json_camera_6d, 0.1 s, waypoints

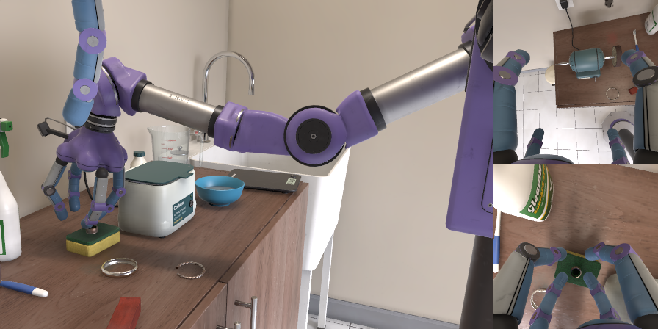R -335 95 1018, -28 92 28, 78 5 63, 50, tips 0 -35 179, 35 0 179, 0 35 179, -35 0 179. L -231 -95 382, -56 79 26, -25 -46 85, 195, tips 0 110 179, 110 0 179, 0 -110 179, -110 0 179. Camera 442, 5 -97 -26
{"right": {"position": [-0.335, 0.095, 1.018], "rotation": [-0.565, -0.391, 0.726, 0.776, 0.046, 0.629], "gripper": 0.050, "thumb": [0.000, -0.035, 0.179], "index": [0.035, 0.000, 0.179], "middle": [0.000, 0.035, 0.179], "ring": [-0.035, 0.000, 0.179]}, "left": {"position": [-0.231, -0.095, 0.382], "rotation": [-0.788, -0.412, -0.457, -0.254, -0.459, 0.851], "gripper": 0.195, "thumb": [0.000, 0.110, 0.179], "index": [0.110, 0.000, 0.179], "middle": [0.000, -0.110, 0.179], "ring": [-0.110, 0.000, 0.179]}}

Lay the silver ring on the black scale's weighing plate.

{"right": {"position": [-0.335, 0.112, 1.021], "rotation": [-0.563, -0.394, 0.727, 0.776, 0.052, 0.629], "gripper": 0.050, "thumb": [0.000, -0.036, 0.179], "index": [0.036, 0.000, 0.179], "middle": [0.000, 0.035, 0.179], "ring": [-0.035, 0.000, 0.179]}, "left": {"position": [-0.231, -0.095, 0.382], "rotation": [-0.788, -0.412, -0.457, -0.254, -0.459, 0.851], "gripper": 0.195, "thumb": [0.000, 0.110, 0.179], "index": [0.110, 0.000, 0.179], "middle": [0.000, -0.110, 0.179], "ring": [-0.110, 0.000, 0.179]}}
